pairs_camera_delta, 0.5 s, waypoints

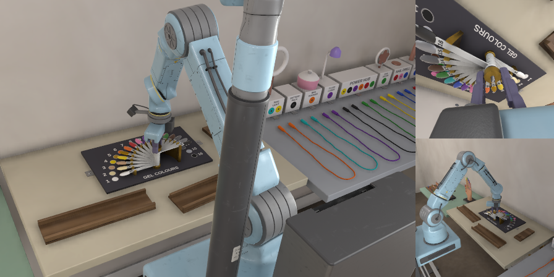R -149 15 1375, -9 82 56, -21 53 -82, 25. Base. Camera 1679, 8 -83 -56

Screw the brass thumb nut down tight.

position x=+4 y=+1 z=-1 rotation rx=-1.7 ry=+13.3 rz=+9.5 grip=-25 | base forward=+0 left=+0 turn_left=+0.0
